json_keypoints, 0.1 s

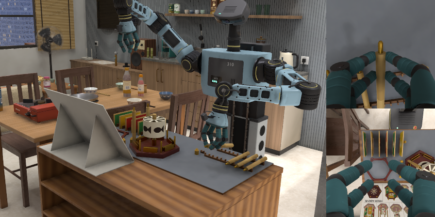R 405 -355 419, -17 0 -98, 0 100 0, 24, tips 19 -20 131, 19 20 131, -19 20 131, -19 -20 131. L 467 192 92, 19 -5 -98, -15 -99 3, 10, tips 19 13 130, 19 -13 131, -19 -13 131, -19 14 131. Base. Camera 1582 962 590, -71 -66 -25, -68 73 2
{"right": {"points": [426.1, -354.9, 537.3, 405.1, -376.9, 419.2, 405.3, -333.0, 419.2], "thumb": [18.6, -20.3, 130.6], "index": [18.6, 19.8, 131.1], "middle": [-18.6, 20.0, 131.1], "ring": [-18.6, -19.6, 130.9]}, "left": {"points": [444.7, 198.5, 209.8, 464.8, 177.3, 92.5, 469.3, 207.0, 91.7], "thumb": [18.6, 13.0, 130.5], "index": [18.6, -13.3, 130.9], "middle": [-18.6, -12.9, 130.8], "ring": [-18.6, 13.5, 130.7]}, "base": [0.0, 0.0, 0.000]}

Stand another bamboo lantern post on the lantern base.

{"right": {"points": [426.0, -354.9, 537.4, 405.0, -377.0, 419.2, 405.2, -333.1, 419.2], "middle": [-18.6, 19.6, 131.0], "ring": [-18.6, -19.0, 130.8]}, "left": {"points": [474.8, 184.2, 223.0, 510.4, 159.5, 110.7, 516.3, 178.7, 110.1], "thumb": [18.6, 0.8, 125.3], "index": [18.6, 6.1, 121.6], "middle": [-18.6, 6.0, 121.8], "ring": [-18.6, -4.6, 122.3]}, "base": [-0.2, -0.1, 0.000]}
